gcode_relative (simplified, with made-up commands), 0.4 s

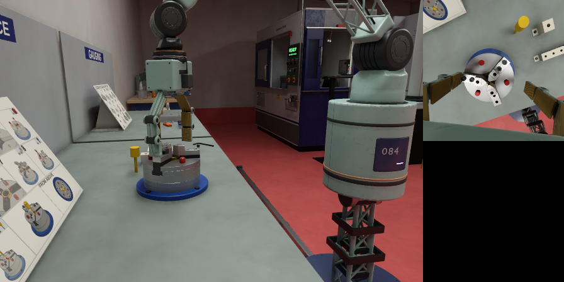R 180 -744 109, 0 0 -100, -87 49 0, 176. Camera 976 -756 307, -96 15 -22, 15 99 -1

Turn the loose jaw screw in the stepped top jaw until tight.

G91 G1 X7.2 Y2.0 Z0.6 A0.0 B0.0 C-0.1 S175.6
